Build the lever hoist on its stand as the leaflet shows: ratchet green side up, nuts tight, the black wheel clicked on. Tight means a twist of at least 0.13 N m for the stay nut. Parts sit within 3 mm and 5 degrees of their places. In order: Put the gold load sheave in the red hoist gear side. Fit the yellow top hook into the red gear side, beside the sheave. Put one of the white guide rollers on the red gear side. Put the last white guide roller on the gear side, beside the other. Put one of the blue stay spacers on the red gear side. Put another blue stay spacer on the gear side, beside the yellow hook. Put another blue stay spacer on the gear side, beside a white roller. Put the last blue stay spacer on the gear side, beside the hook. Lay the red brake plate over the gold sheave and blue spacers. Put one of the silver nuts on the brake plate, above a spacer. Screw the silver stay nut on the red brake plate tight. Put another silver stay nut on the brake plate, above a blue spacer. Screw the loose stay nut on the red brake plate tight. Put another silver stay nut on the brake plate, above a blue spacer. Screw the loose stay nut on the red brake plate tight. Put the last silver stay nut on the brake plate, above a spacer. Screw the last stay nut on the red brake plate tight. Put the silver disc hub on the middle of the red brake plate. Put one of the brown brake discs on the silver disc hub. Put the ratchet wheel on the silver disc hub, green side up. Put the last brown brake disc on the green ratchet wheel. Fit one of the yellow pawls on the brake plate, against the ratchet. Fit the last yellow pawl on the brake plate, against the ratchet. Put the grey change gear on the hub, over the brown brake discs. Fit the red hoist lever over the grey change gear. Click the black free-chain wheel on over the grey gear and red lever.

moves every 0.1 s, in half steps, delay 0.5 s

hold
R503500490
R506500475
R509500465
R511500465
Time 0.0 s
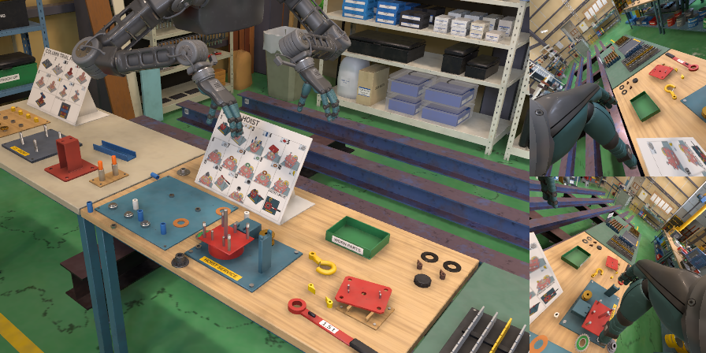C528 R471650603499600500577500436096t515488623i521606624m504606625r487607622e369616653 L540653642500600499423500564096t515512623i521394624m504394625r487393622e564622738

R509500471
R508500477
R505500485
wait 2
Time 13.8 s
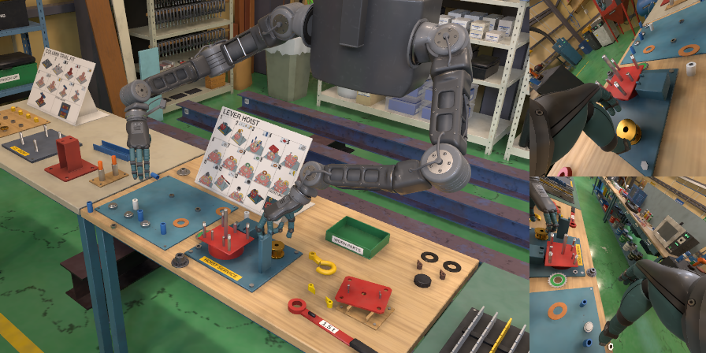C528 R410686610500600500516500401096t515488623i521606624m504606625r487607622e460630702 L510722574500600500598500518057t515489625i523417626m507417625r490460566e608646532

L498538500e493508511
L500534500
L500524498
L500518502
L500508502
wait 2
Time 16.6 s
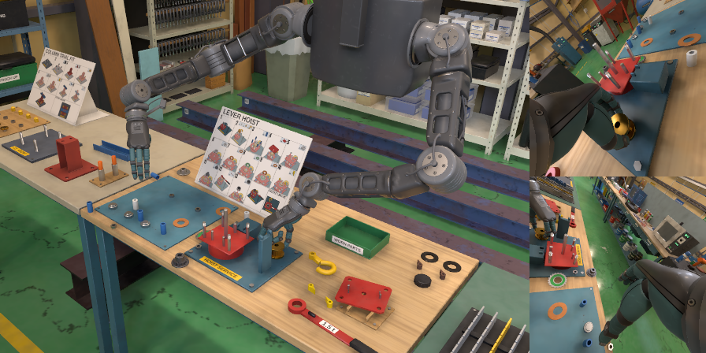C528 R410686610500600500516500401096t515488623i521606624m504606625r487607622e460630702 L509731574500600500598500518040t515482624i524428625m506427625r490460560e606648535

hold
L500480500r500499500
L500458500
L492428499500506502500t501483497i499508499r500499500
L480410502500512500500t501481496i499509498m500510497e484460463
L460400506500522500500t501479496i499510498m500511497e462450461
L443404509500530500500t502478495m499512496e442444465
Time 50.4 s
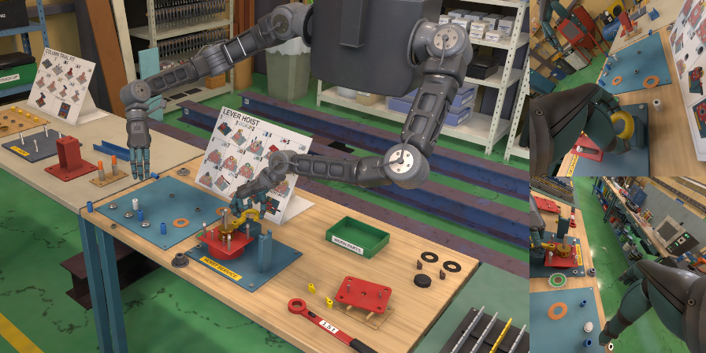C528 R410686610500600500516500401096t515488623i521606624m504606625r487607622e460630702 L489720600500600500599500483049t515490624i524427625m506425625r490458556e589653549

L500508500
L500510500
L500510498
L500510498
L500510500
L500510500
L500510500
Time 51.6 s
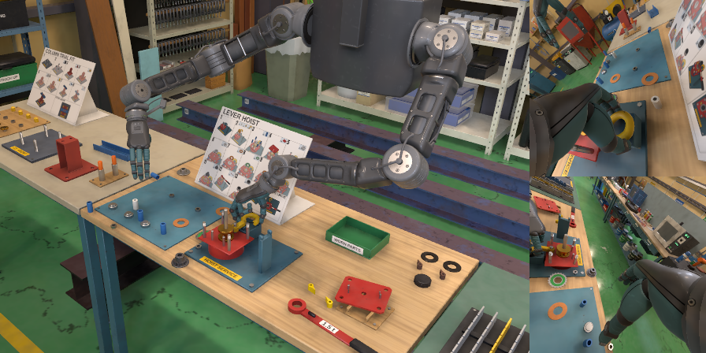C528 R410686610500600500516500401096t515488623i521606624m504606625r487607622e460630702 L489724600500600500599500484049t515490624i524427625m506425625r490458556e589654550

hold
hold
hold
L500500500t501484499i499507499m500507498
Lt500497500i500501500m500501500
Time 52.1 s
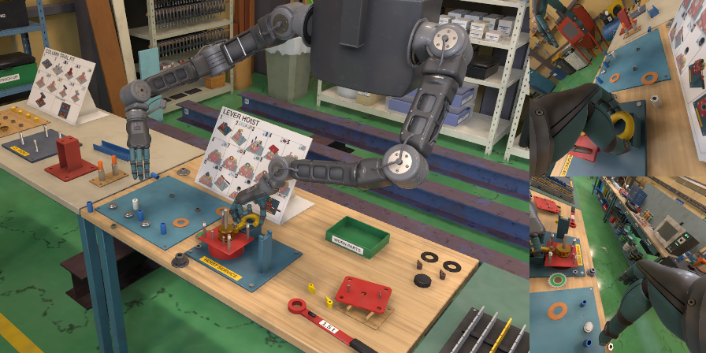C528 R410686610500600500516500401096t515488623i521606624m504606625r487607622e460630702 L489725600499600500599501484049t515491624i524427625m505426625r490458556e589654551

Lt500502500i500498500m500498500
Lt500503500i500496500m500496500
Lt500506500i500489500m500488500r500501502
Lt500510500i500483500m500483500r500501505
Lt500505500i500488500m501484499r500501505
Lt500498500m501489499r500501506
Lm501499500r500501505
Lm500504501
Lm500505501r500500502
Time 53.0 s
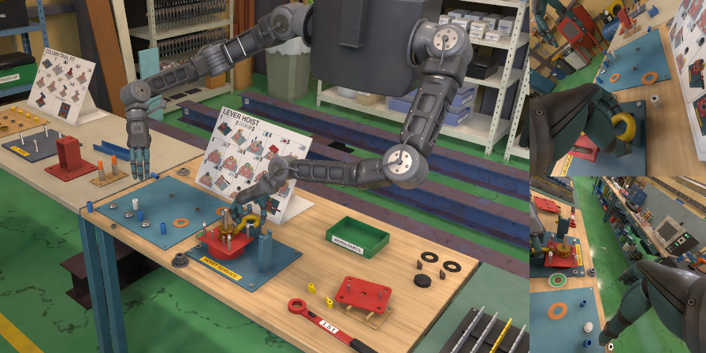C528 R410686610500600500516500401096t515488623i521606624m504606625r487607622e460630702 L489725600499600500599501484059t515495624i524422625m506420625r490458556e589654551

hold
hold
L500484500
L500468500
L500460498
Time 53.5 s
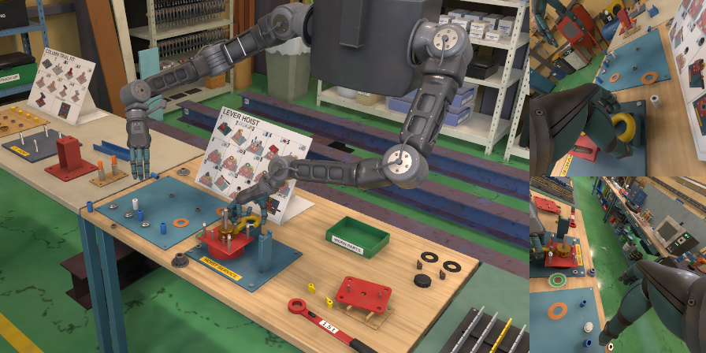C528 R410686610500600500516500401096t515488623i521606624m504606625r487607622e460630702 L489725600500600500599500484074t515497624i524410625m507407625r490460565e589654551

L500464500
L500472500
L500478500
hold
hold
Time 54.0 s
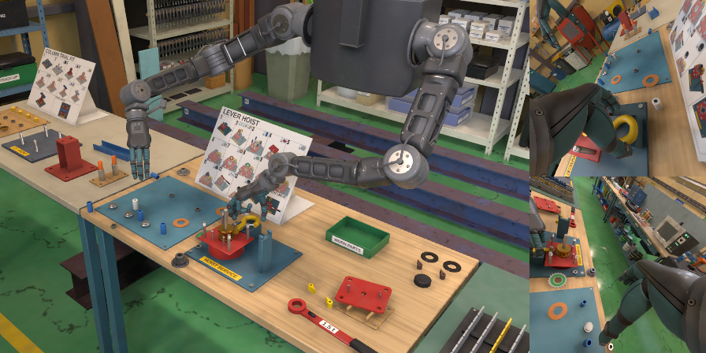C528 R410686610500600500516500401096t515488623i521606624m504606625r487607622e460630702 L489721600499600500599501484072t515497624i524410625m506409626r490460566e589654550

hold
hold
B500493500
B499482500
B499468500
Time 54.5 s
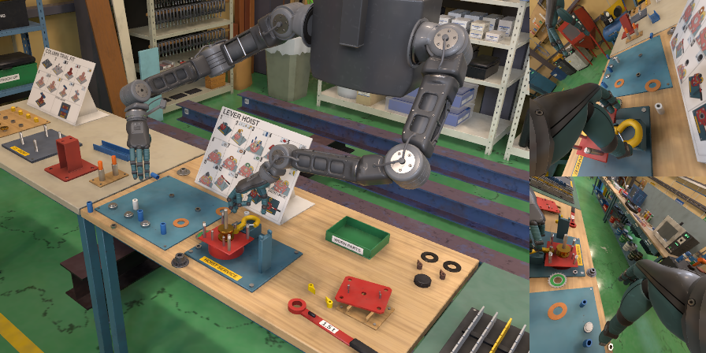C528 R410686610500600500516500401096t515488623i521606624m504606625r487607622e460630702 L489716600500600500599500484072t515497624i524410625m506409626r490460566e590653548

L495498507 B498455500
B498445500
B497437500
B497433500
B497431500
B498432500
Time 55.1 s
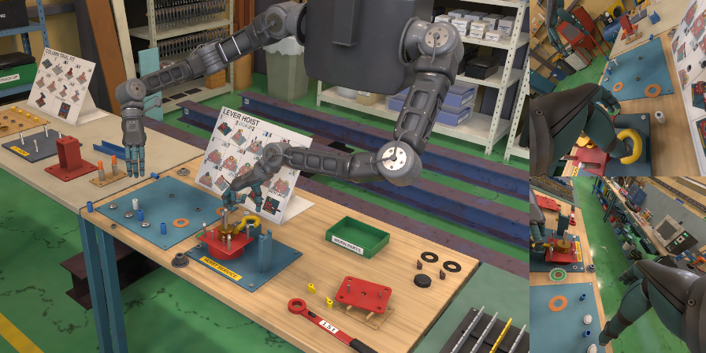C528 R404686615500600500516500401096t515488623i521606624m504606625r487607622e455630706 L483716605500600500599500484072t515497624i524410625m506409626r490460566e585653552

B498437501
B498444501
B498454500
B498466500
B499479500
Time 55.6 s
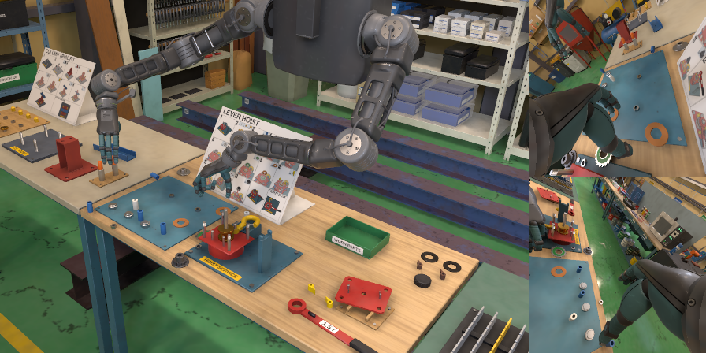C528 R379686636500600500516500401096t515488623i521606624m504606625r487607622e431630726 L458716626499600500599501484072t515497624i524410625m506409626r490460566e561653572

B500492502
B500499513
B500501531
B500500549
B500500561
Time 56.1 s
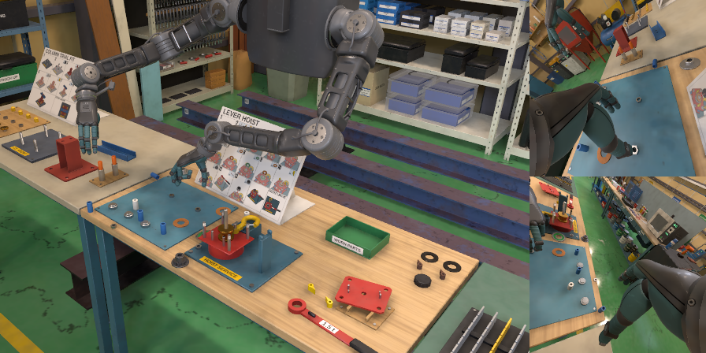C528 R360686652500600500516500401096t515488623i521606624m504606625r487607622e411630743 L439716642499600500599501484072t515497624i524410625m506409626r490460566e541653589

B500500566
B500500563
B500499552
B500499535
hold
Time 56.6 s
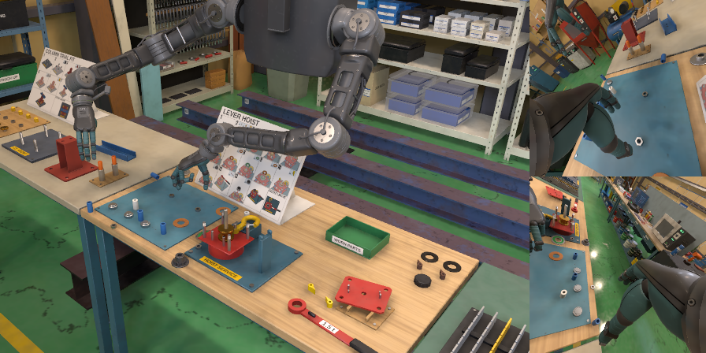C528 R363686637500600500525500403096t515488623i521606624m504606625r487607622e405630735 L442716634500600500600500493072t515497624i524410625m506409626r490460566e546653592

hold
hold
hold
hold
R502502504t500501500i500499500m500499500r500499500 L504500500t500498500i499501500m500501500
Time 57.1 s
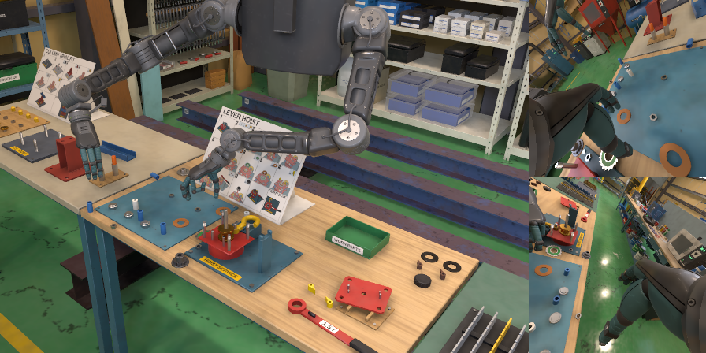C528 R373686609500600500542500409096t515488623i521606624m504606625r487607622e396630711 L451716620499600500599501511072t515497624i524410625m506409626r490460566e562653597

R512512519t500512501i500488501m500488500r500488500 L522502502500502500500t500488500i499512500m500512500
R526524538500502500500t500512501i500486501 L549504503t500488500
R542542558t500514501i500487500m500488500r500489500 L575508507500504500500t500489500i500512500m500512500
R549554570500504500500t500513500i500488500m500488500r500488500 L591510507500508500500t500490500i500512500m500513500
R551564575500506500500t500513500i500488500m500488500r500488500 L597514507500510498500t500491500i500507500m500506500
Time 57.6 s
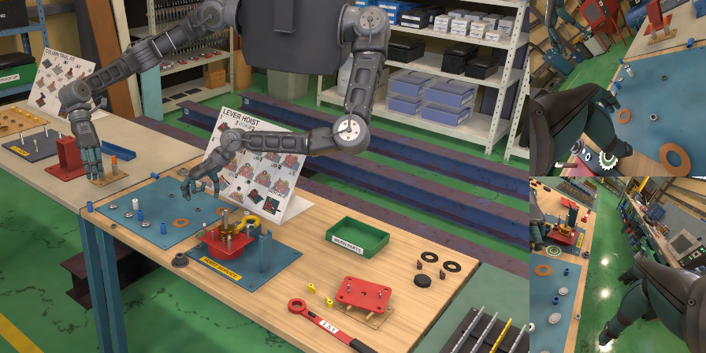C528 R373686609500600500542500409096t515488623i521606624m504606625r487607622e396630711 L451716621500600500599500511072t515497624i524410625m506409626r490460566e562653598

R551570573500506500500t500512500i500488500m500488500r500488500 L593516505500508498500t500492500i500505500m500506500
R547574568500506500500t500511500i500488500m500488500r500488500 L581516506502508500500t500499500i500502500m500503499e569486489
R540576560500504500500t500509500i500489500m500488500r500488500 L571518505502506500500t501492498i500507499m500508498r500500498e560486492
R533576547500504500500t500509500i500495500m500495500r500495500 L555522503t500497499i500502499m500502499r500500501
R525572534t500502500i500497500m500495500r500495500 L539526504500502498500t501491498i500504499m500504499r500500499
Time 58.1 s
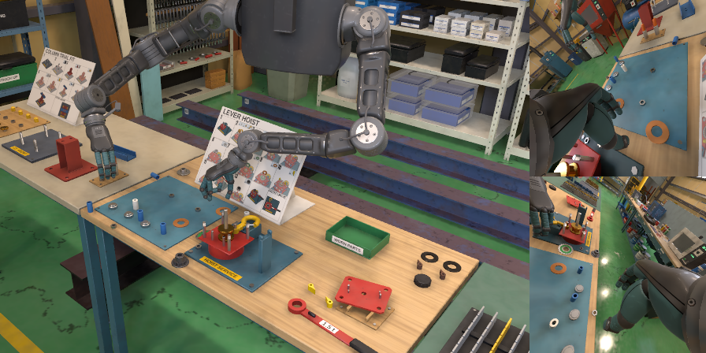C528 R381695621500600500540500408064t515508625i521585625m504588625r488588622e399629722 L467717622499600500600501507038t515481624i523428626m506428626r490460566e574653596

R514562521500502500500t500503500m500496500 L520524502t500502501i500498501m500497501r500500501
R507552509500502500500t500503499i500496499m500497499r500497500 L508518499500502500500i500498501
R502538504t500502500i500499500m500499500 L502510500
R502526502t500505499i500497500m500498500
R500512500t500499500i500501500m500501500
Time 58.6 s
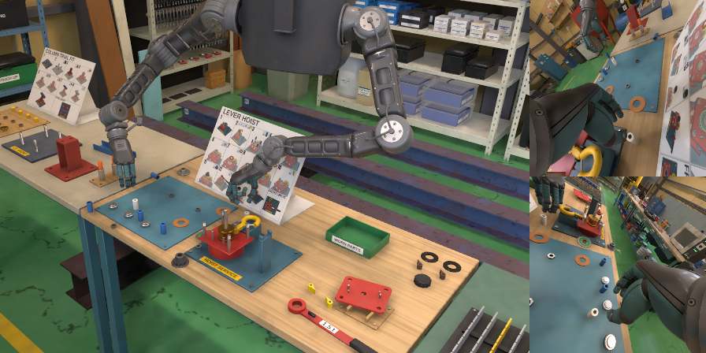C528 R391714636500600500536500407033t515523625i521570625m504572625r488572622e410632734 L485722623500600500600500502023t515472623i523434625m506434624r490460566e591651594

Rt500499500i500501500m499500500 L498500500
Rm500501500
hold
L500500500
hold
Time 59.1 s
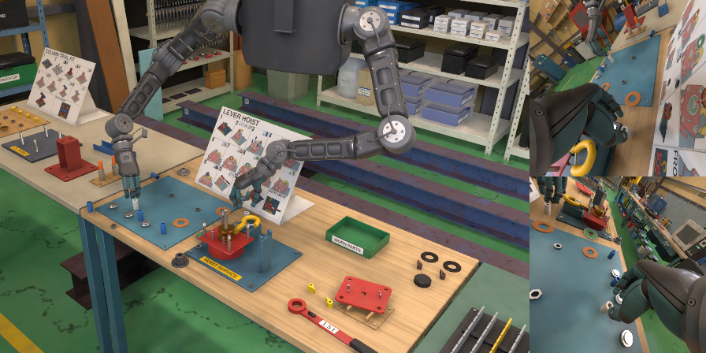C528 R393724639500600500535500406025t515527624i521566625m504568625r488569622e414637734 L487725623500600500600500501027t515474624i523432625m506432625r490460566e593651595

hold
L500514498
L499528494
L498536496
L500532496
L500526498
L502518498
hold
